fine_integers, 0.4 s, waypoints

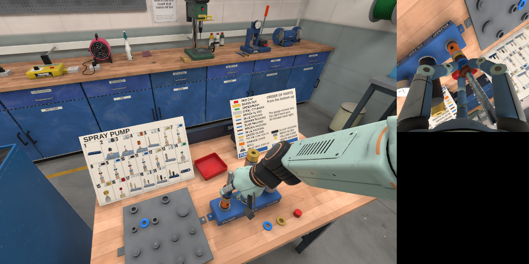R 403 115 151, 29 35 -89, 55 70 46, 27, tips 0 -19 144, 21 7 146, -21 9 146. Base. Camera 63 213 669, 78 2 -62, 3 -100 0
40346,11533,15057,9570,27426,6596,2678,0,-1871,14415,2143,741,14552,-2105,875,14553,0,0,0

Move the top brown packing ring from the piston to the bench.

40353,11539,15546,9572,27412,6612,1216,0,-1852,14409,1266,754,14264,-1235,753,14254,3,-17,-4
